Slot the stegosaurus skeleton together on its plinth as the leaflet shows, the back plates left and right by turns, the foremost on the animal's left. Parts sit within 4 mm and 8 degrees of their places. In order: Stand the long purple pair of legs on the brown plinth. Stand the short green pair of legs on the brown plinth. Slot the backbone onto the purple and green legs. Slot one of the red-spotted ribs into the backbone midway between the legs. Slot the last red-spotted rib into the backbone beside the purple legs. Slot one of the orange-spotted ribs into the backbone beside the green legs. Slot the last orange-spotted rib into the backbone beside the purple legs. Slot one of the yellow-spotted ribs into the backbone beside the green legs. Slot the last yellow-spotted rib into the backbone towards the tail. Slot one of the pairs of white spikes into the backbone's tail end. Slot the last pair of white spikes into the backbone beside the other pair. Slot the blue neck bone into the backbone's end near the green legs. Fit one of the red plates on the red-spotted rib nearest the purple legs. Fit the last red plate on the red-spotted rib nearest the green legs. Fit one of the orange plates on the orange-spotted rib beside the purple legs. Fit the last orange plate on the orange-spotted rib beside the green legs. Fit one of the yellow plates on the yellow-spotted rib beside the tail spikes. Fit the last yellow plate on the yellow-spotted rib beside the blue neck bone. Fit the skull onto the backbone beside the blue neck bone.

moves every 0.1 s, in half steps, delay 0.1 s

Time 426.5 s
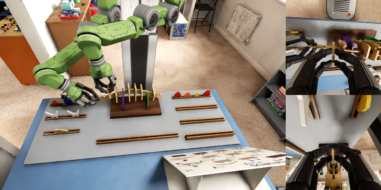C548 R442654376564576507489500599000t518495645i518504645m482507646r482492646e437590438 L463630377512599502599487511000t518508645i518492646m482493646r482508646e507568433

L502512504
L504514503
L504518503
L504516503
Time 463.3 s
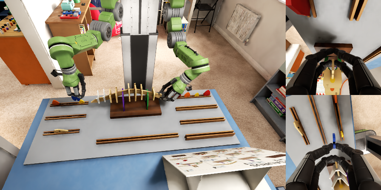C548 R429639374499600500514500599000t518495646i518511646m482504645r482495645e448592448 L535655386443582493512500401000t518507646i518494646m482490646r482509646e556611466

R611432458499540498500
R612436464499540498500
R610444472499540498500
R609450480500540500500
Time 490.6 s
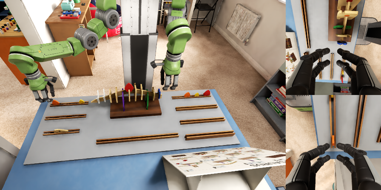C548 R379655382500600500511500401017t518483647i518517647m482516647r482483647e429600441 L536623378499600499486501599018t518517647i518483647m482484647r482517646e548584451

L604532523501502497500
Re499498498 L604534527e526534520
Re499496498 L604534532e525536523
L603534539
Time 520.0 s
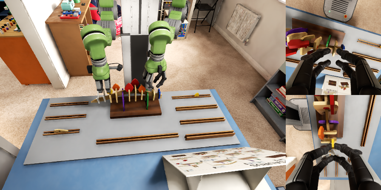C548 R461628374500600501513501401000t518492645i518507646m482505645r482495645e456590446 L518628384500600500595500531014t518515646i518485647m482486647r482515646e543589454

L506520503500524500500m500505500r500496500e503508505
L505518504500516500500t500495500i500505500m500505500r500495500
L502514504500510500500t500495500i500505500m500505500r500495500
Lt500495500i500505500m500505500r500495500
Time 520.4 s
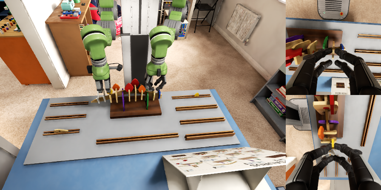C548 R460628374500600501513501401000t518492645i518507646m482505645r482495645e456591446 L520632384500600500599500513004t518510646i518490647m482490647r482511646e543590455

Lt500496500i500505500m500504500r500495500
Lt500497499i500506498m500506498r500495498
Lt500488494i500519490m500519490r500482491
Lt500493497i500511495m500511495r500490496
Lt500496499i500506498m500506498r500495498
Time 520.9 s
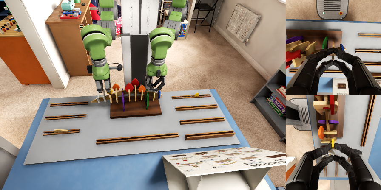C548 R460628374500600501513501401000t518492645i518507646m482505645r482495645e456591446 L520633384500600500599500511000t518506647i518494647m482494647r482507647e543591455

Lt500497499i500505498m500505498
Lr500495498
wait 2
L501506502t500497498
L501514502m500505497r500496498
L501514502i500505498
L501510502
hold
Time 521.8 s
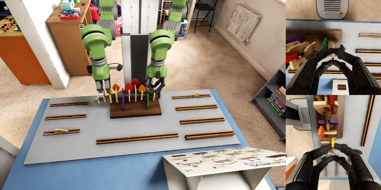C548 R460628374500600501513501401000t518492645i518507646m482505645r482495645e456591446 L520635384500600500599500511000t518506647i518494647m482494647r482507647e544592455

L499502503r500496498
L499502503i500504498
L501504502500502500500t500497498m500504498
Lt500487493i500518490m500518490r500482490
Lt500478487i500531480m500530480r500469480
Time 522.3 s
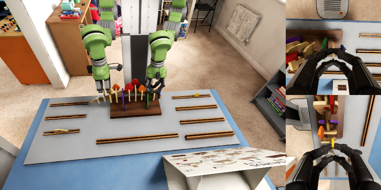C548 R460628374500600501513501401000t518492645i518507646m482505645r482495645e456591446 L520636384500600500599500511000t518506646i518494647m482495646r482507646e544593455

Lt500474483i500537473m500536474r500463474
L501502502r500464475
Lm500536474
hold
Lt501475485i500537474m500537474r500463475
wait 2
R500500500503498501500 Lt500475484
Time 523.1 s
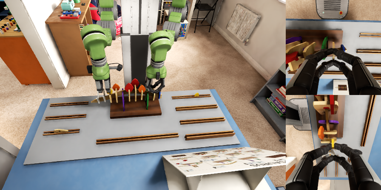C548 R460628374500600501513501401000t518492645i518507646m482505645r482495645e456591446 L520636384500600500599500510000t518504645i518494646m482496646r482506646e543593455

R498502501504498500500
R500502500
R501504502
R501508502
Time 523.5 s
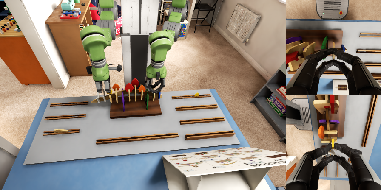C548 R460629373500600503514503401000t518492645i518507646m482505645r482495645e456590445 L520636384500600500599500510000t518504645i518494646m482496646r482506646e543593455

R501510502
R501512502
R501512502
R501510502
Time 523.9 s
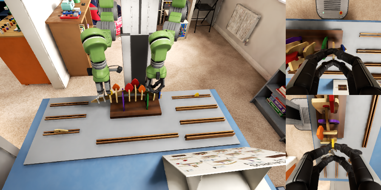C548 R460631373500600503514503401000t518492645i518507646m482505645r482495645e456592445 L520636384500600500599500510000t518504645i518494646m482496646r482506646e543593455

R499510503e500500500
R499510503e500498500
R502510504501498502500e500498500
R502512504e501502502
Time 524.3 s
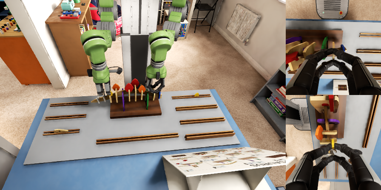C548 R460632373500600503514503401000t518492645i518507645m482505645r482495645e456592445 L520636384500600500599500510000t518504645i518494646m482496646r482506646e543593455

R502514504e500502504
R499516503
R500516504
hold
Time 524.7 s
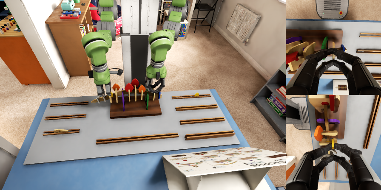C548 R460634373500600503515503401000t518492645i518507645m482505645r482495645e456592445 L520636384500600500599500510000t518504645i518494646m482496646r482506646e543592455

Rt501524486i499464475
hold
hold
hold
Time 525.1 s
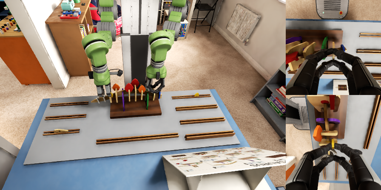C548 R460635373499600503515503401000t518492645i518507645m482505645r482495645e456592446 L520636384500600500599500510000t518504645i518494646m482496646r482506646e543592455

R500502504497500499500
R500500504
R501500506496500500500
Rt500519490i500471482m500474484r500526484 Li500537474m500536474r500464474
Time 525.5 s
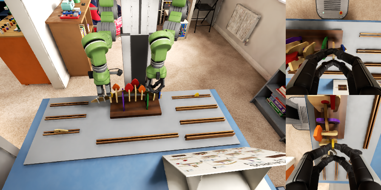C548 R460635374500600502515502401000t519492645i518507646m482505645r482495645e456593446 L520636384500600500599500510000t518504645i518494646m482496646r482506646e543592455

Rt500507497i500489495m500490495r500510495 L502498504t500483490i500527483m500527483r500473483
R501500502t500499500i500500501m500501500r500499500 L502492504t500500498i500506495m500505495r500494495
Rt500499500i500501500m500501500r500499500 L505488504500496500500t500512501i500491500m500489500r500509500
Rt500498500i500501500m500501500r500499500 L509486504500494500500t500512501i500489501m500488501r500511501
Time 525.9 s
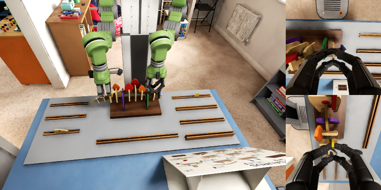C548 R460635374500600500515500401001t518491646i518508646m482506645r482494645e456594447 L520636384500600500599500510000t518505645i518494646m482495646r482506646e544592455

R500498504i500502499m500501499r500498499 L522488509500488500500
R499494503t500497499i500503499m500502499r500498499 L535488511500480500500
R499490503m500502500r500498500 L551492516500470500500
R499488503498496501500t500498500i500503500m500504501r500496501 L559496519500464500500
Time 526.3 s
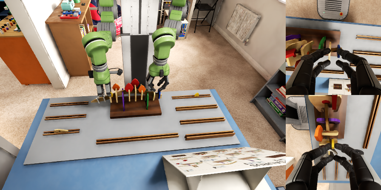C548 R460635374500600501515501401006t518488646i518511646m482508645r482492645e456593448 L524633385500600500598500519016t518516646i518484647m482484647r482516646e545591457

R499484503500488500500t500499501m500505501r500495501 L565500521500462500500
R497482504500480500500t500499501i500502501m500505501r500495501 L566504520499462498500e518514522
R493482504500472500500t500499501i500502501 L566508520499460498500e516520521
R491482505500466500500m500502501r500498501 L565514521500460500500
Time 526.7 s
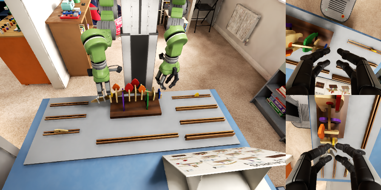C548 R460632374500600500522500403011t518486646i518513646m482512646r482487646e456591448 L537633389500600500590500544017t518517646i518484647m482484647r482516647e549591463

R490482503500464500500 L564514519500460500500
R489486506500462500500e497496499 L565518521502462499500
R489490506500462500500e497502499 L566518520502462499500
R489492506500462500500e498498501 L566520520500460500500
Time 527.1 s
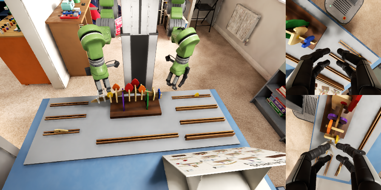C548 R458628375500600500546500411013t518485647i518515646m482514647r482485647e455589448 L550636393500600500574500567017t518517646i518484647m482484647r482516647e552593468

R490494503500462500500e499494503 L566522518499460498500
R490496503500462500500e498498501 L565524521499462498500
R491500505500462500500e499500503 L565524521499462498500
R489500506500462500500e498504501 L565524521500460500500e504506507
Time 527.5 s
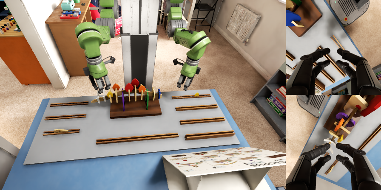C548 R455627375500600500569500427013t518485647i518515646m482515647r482485647e455588448 L564641396500600500552500585017t518517646i518484647m482484647r482516647e554596471

R489502506500462500500e498504501 L565524521502460499500e506500508
R488504504500462500500e498502501 L565526521499462498500e505500506
R490506503500462500500 L564526519499462498500e507508505
R489506506500462500500 L565528521499460498500
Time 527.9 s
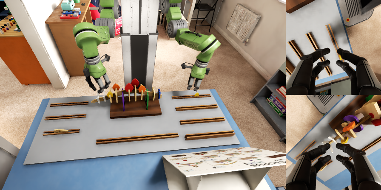C548 R453628376500600500586500449013t518485647i518515646m482514647r482485647e454589449 L577646400499600500526500596017t518517646i518484647m482484647r482516647e556597473

R489508506500462500500 L562528520500462500500
R489508506498462501500 L558528517499466498500
R490510503498464501500 L546528515499472498500
R490512503500464500500 L533526512501480497500
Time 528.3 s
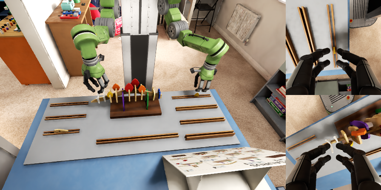C548 R451630376500600500597500474013t518485647i518515646m482514647r482485647e454589450 L590652404499600500500500600017t518517646i518484647m482484647r482516647e557599473

R488514504500462500500 L519524506500488500500
R489514506500464500500t500503500i500498500m500497500r500503500 L509520504
R491518505500470500500t500505500i500495500m500495500r500505500 L502512504499498498500
R493520504500476500500t500505500m500495500r500505500
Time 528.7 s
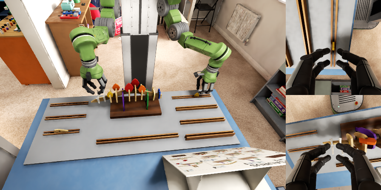C548 R449633376500600500600500500013t518486647i518514646m482514647r482485647e453589451 L595658405499600500489500599017t518517646i518484647m482484647r482516647e558601473

R495518503498484501500t500505500i500495500m500494500r500505500
R496512502498492501500t500505500i500495500m500494500r500505500
R499508503t500505500i500495500m500494500r500505500
Rt500502500i500497500m500498500r500503500 L500498500
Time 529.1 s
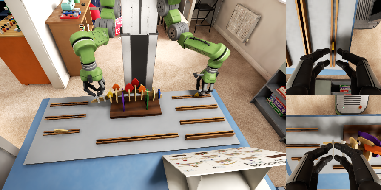C548 R448636377500600500599500513000t518492647i518509647m482508647r482491647e453591452 L595658405500600500489500599017t518517646i518484647m482484647r482516647e558601473

R501498502500500500500t500507497i500489495m500488495r500511495
R499498503t500511495i500485492m500484492r500516492
Rt500512494i500483491m500482491r500517491
Rt500504498i500494498m500493497r500507497
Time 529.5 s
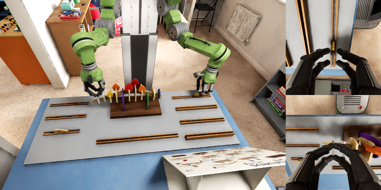C548 R448637377500600500599500513000t518495646i518506646m482505647r482494646e453591452 L595658405500600500489500599017t518517646i518484647m482484647r482516647e558601473

Rt500503499i500496499m500495498r500505498
Rt500502498i500496498
Rr500505498
Rt500503498m500495497
Rr500505498
Rt500503499
Rm500496498r500504498
R498500501 L496500502
hold
Rr500504498
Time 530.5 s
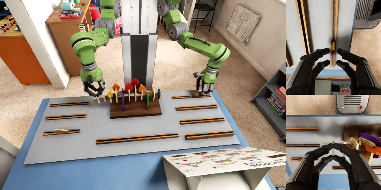C548 R448637377500600500599500513000t518494646i518506646m482506647r482493646e453591452 L595658405500600500489500599017t518517646i518484647m482484647r482516647e558601473

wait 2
R499504503500502500500i500496499 L501506502
R498510501500504500500 L500514500501502502500
R500512500 L498522501
R501510502t500502499i500496498 L498522501
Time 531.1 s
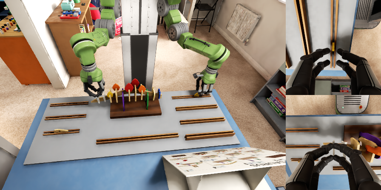C548 R448638377500600500599500512000t518494646i518507646m482506647r482493646e453591452 L595660405500600500489500599017t518517646i518484647m482484647r482516647e558601473

L499516503
Rm500496498
Rt500507496i500490495m500489494r500510495
Rt500518490i500476486m500475485r500524485 Lt500499500i500502500m500502500r500498500
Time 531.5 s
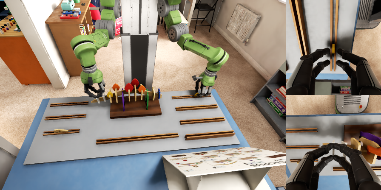C548 R448639377500600500599500511000t518493646i518506646m482506647r482493646e453592452 L595663405499600500490500599017t518517646i518484647m482484647r482516647e558602473

Rt500526483i500465474m500464473r500536474 L498502501t500495500i500505500m500505500r500495500
Rt500525485i500466476m500465475r500535476 L500506500
R500500500t500522487i500469480m500468479r500532480 Lt500495500i500505500m500505500r500495500
Rt500522487i500468479m500467478r500532479 Lt500495500i500505500m500505500r500495500
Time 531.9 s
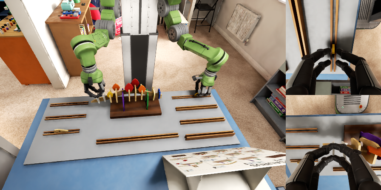C548 R448639377500600500599500511000t518496645i518505645m482505645r482494645e453592452 L595664405499600500490500599010t518513646i518487647m482487647r482513647e558603473

Rr500533478 L499500503t500495500i500505500m500505500r500495500
Rt500524486i500466477m500465476r500534477 Lt500495500i500506500m500506500r500495500
Rr500535477 Lt500497499i500505498m500504498r500496498
Rt500525485i500465476m500464475r500535476 L499498503t500487493i500520489m500518490r500482490
